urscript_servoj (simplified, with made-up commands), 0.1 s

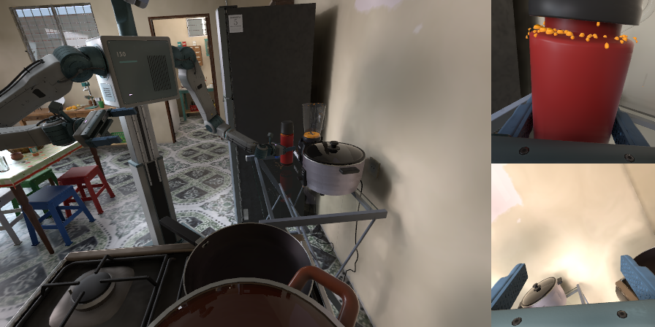R joints -21 60 135 -29 -2 -72, 477 -262 1267, 80 59 8, 56 -71 -43, 110. L joints -4 22 76 -68 -68 -74, 458 636 913, 27 96 -9, 96 -27 0, 74. Torso joints 936. Camera 1173 -497 1422, -63 65 -42, 74 67 -6
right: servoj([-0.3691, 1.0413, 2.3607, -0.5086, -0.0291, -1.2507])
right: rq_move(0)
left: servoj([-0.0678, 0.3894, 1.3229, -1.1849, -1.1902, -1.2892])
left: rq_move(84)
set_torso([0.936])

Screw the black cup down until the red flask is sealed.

right: servoj([-0.4796, 0.8787, 2.3713, -0.3031, -0.2195, -1.4675])
left: servoj([-0.0669, 0.3872, 1.3173, -1.1905, -1.1890, -1.2829])
left: rq_move(107)
set_torso([0.939])
